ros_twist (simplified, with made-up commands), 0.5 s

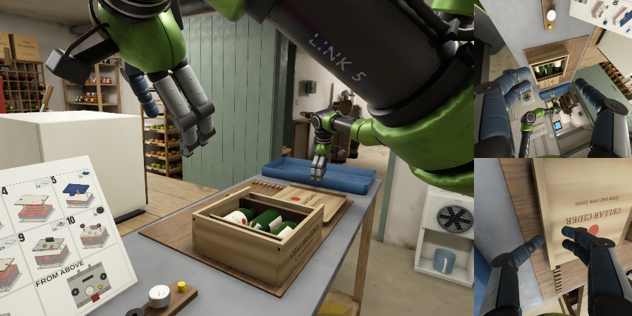R 259 -642 84, 17 28 -95, 47 82 33, 28, tips 0 -23 145, 12 22 147, -12 22 146. L 615 115 371, -3 -60 -80, 76 -53 38, 70, tips 0 44 145, 12 -43 147, -12 -43 147. Base. Camera 509 452 408, 7 -97 -23, -100 -7 2

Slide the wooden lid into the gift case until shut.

right_twist: {linear: {x: 0.000, y: 0.001, z: -0.073}, angular: {x: 0.00, y: 0.00, z: 0.00}}
right_gripper: {position: 0.022}
right_thumb: {thumb_x: 0.000, thumb_y: 0.007, thumb_z: 0.000}
right_index: {index_x: 0.000, index_y: -0.009, index_z: 0.000}
right_middle: {middle_x: 0.000, middle_y: -0.008, middle_z: 0.000}
left_twist: {linear: {x: 0.000, y: 0.000, z: 0.000}, angular: {x: 0.00, y: 0.00, z: 0.00}}
left_gripper: {position: 0.070}
left_thumb: {thumb_x: 0.000, thumb_y: 0.000, thumb_z: 0.000}
left_index: {index_x: 0.000, index_y: 0.000, index_z: 0.000}
left_middle: {middle_x: 0.000, middle_y: 0.000, middle_z: 0.000}
cmd_vel: {linear: {x: 0.000, y: 0.000}, angular: {z: 0.000}}
